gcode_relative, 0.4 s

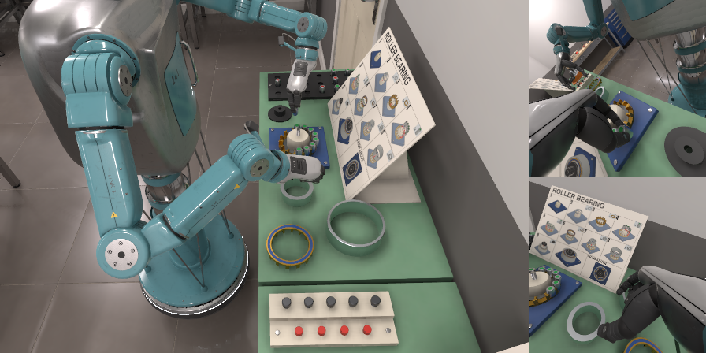R 419 -225 976, 0 42 -91, 100 0 0, 42, tips 15 7 124, 15 86 125, 7 44 74. L 425 87 941, 0 1 -100, 28 96 1, 4, tips 16 -33 124, 16 -59 125, 7 -45 63. Base. Camera 357 -808 1637, -3 67 -75, 100 0 -4

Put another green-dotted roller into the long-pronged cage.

T1 G91 G1 X0.0 Y0.0 Z0.0 A0.0 B0.0 C0.0 S42.3
T2 G91 G1 X-15.3 Y-38.5 Z-14.9 A-0.2 B0.2 C-4.5 S0.0
